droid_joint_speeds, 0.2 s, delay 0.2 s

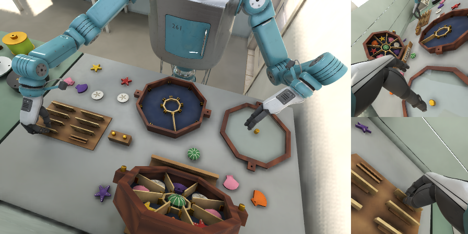R joints 64 33 -28 57 40 -65 5, 692 -386 31, 0 0 -100, 100 -3 0, 0, tips 15 41 124, 20 55 125, 4 55 125. L joints 37 40 10 108 69 -105 -26, 480 354 132, 0 0 -100, -71 71 0, 96, tips 15 12 123, 21 -106 124, 4 -106 125. Torso joints 247. Base. Camera 886 115 629, -54 -8 -84, -26 96 7

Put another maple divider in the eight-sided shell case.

[0.19, 0.19, -0.08, 0.39, 0.52, -0.38, -0.35, 1.00, 0.000, 0.000, 0.000, 0.000, 0.000, 0.000, 0.000, 0.000, 0.000, 0.00, 0.00, 0.00, -0.01, 0.00, 0.00, 0.00, 0.00, 0.000, 0.000, 0.000, 0.000, 0.000, 0.000, 0.000, 0.000, 0.000, 0.001, 0.000, 0.000, 0.00]
